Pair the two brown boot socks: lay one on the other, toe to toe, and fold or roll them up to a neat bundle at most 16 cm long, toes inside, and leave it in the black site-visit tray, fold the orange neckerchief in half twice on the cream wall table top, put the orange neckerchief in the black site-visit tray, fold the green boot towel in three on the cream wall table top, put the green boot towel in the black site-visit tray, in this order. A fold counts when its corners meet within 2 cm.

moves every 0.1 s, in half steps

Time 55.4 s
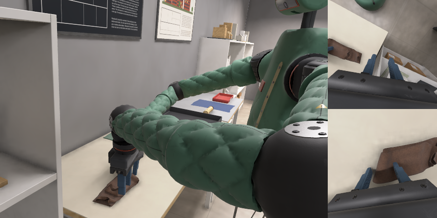C516 R475653496494599486461485409060e527575618 L479611413502600506481506402035e541529303

R500502491498500501495
R500500491
R499500494498500501495
R499500494
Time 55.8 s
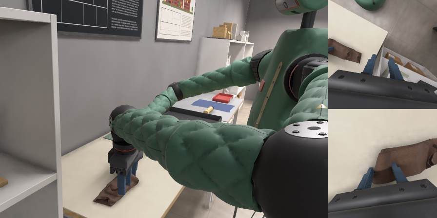C516 R474653494494599486461485409051e526576616 L479611412502600506481506402035e541529303

R499500494498500501495
R499500494
R500498496498500501495
R499500494
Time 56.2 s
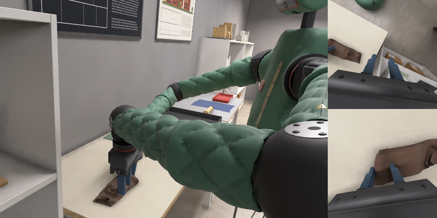C516 R473653493494599485461484409042e526576615 L479611412502600506481506402035e541529303

R499500494500500500495
R499498494
R500498496500500500495
R500500496
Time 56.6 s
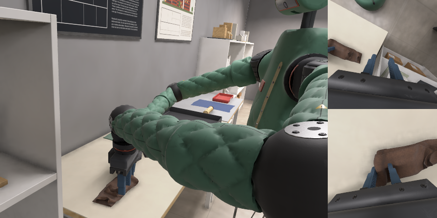C516 R473653491494599485461484409032e525577614 L479611412502600506481506402035e541529303

R500500496500500500495
R500498496
R498500497500500500495
R498500497
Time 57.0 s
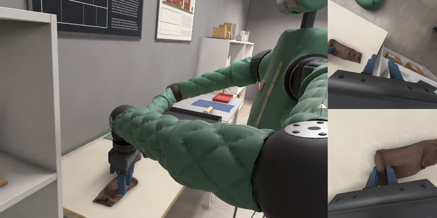C516 R472653490494599485461484410023e524577613 L479611412502600506481506402035e541529303

R501500497500500500495
hold
R503500501500500500495
R501498502
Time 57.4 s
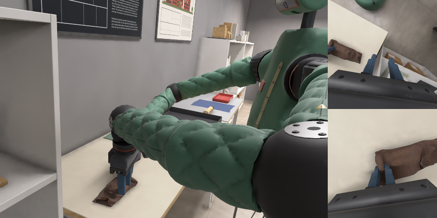C516 R472653489494599485461484410015e524577612 L479611412502600506481506402035e541529303

R502496503500500500495
hold
R504498503500500500497
hold
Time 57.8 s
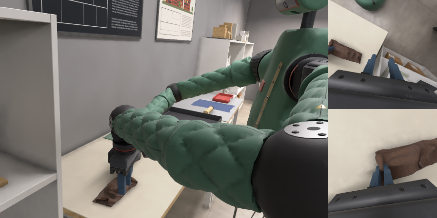C516 R472652490494599485460484410009e524577613 L479611412502600506481506402035e541529303

hold
R500482496
R497460490502500499497e481484486
R495438482e472474483
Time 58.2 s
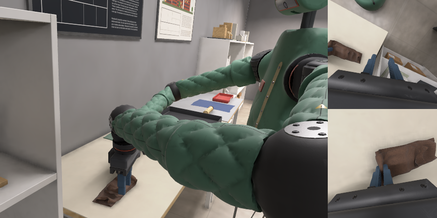C516 R471647488494599486460484410008e523575612 L479611412502600506481506402035e541529303

R493420479e471470482
R494406481502500499500e471462484
R494396485503500498500e469458481
R498396492506500499500e469454481
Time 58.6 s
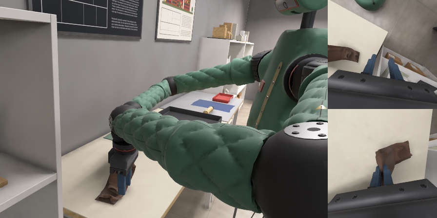C516 R470627484495599487460486409008e517567610 L479611412502600506481506402035e541529303

R501398497508500498500e470450483
R501394502509500495500e469446481
R503394505510500494500e470448480
R504400507511500496500e473448481
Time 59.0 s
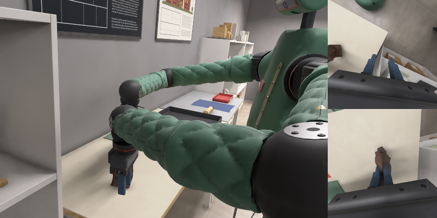C516 R470605484498600495460494408008e511555607 L479611412502600506481506402035e541529303

R504408507511500496500e476452481
R504426507509500495500e480462481
R505444504505500497500e485472485
R504468503
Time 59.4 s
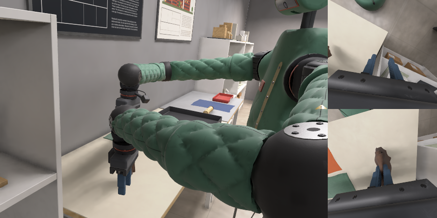C516 R470591485500600500460500408008e508546605 L479611412502600506481506402035e541529303

R502488503502500499500
hold
R503498501
hold
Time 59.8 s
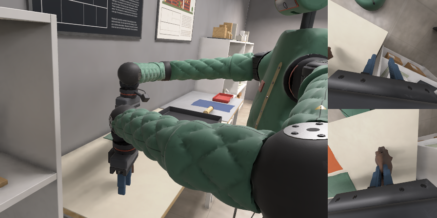C516 R470591485500600500460500408008e507545605 L479611412502600506481506402035e541529303

B500499499
B499494491
B497485477
B495475462
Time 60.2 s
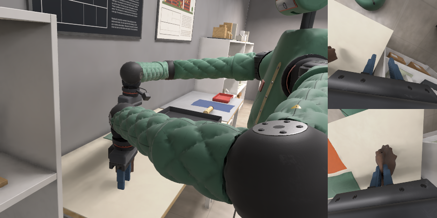C516 R472591496500600501456501410008e513545613 L477612423502600506476507403035e536529310

B494466450
B492459440
B490454432
B490453430
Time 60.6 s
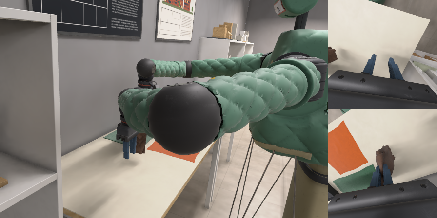C516 R484591546500600500440500420008e543545649 L476611474503600505458506409035e514529346

B489452427
B490457434
B491461441
B493468451
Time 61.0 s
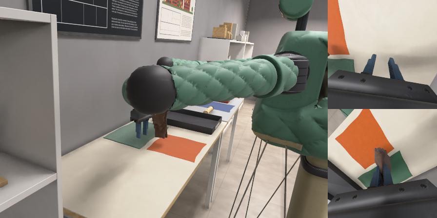C516 R506591590500600500426500433008e584545681 L484611520504600504443506418035e497529390

B496478466
B498488482
hold
hold
